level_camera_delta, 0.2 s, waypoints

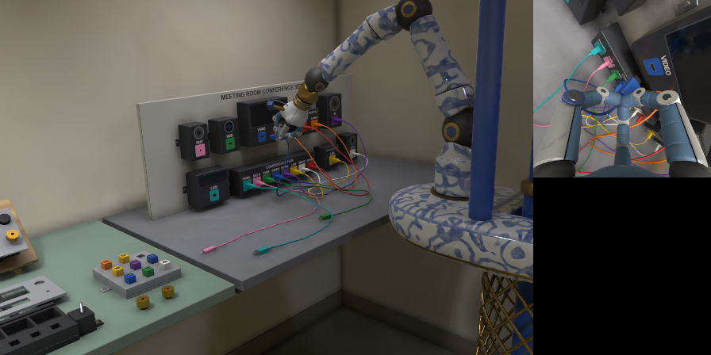R 26 319 1679, -47 76 46, 34 -32 88, 0, tips 0 -9 133, 5 3 130, -7 6 133. Base. Camera 526, -1 26 97, 100 5 0

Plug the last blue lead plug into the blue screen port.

R485504521500511499499t500513490i487493490m517488484 B500500500
